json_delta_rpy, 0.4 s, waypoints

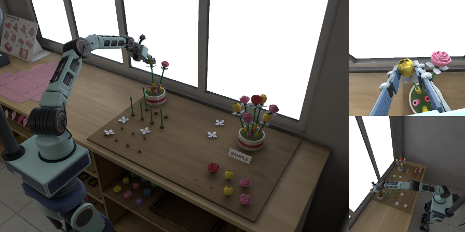R 868 176 241, 70 4 -71, 19 -97 13, 34. Base. Camera -507 -971 1152, 65 47 -60, 56 -83 -3

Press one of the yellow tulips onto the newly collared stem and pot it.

{"arm": {"position": {"x": -0.4, "y": -0.9, "z": -2.9}, "grip": 0.21}, "base": {"forward": 0.1, "left": 0.2, "turn_left": 0.0}}
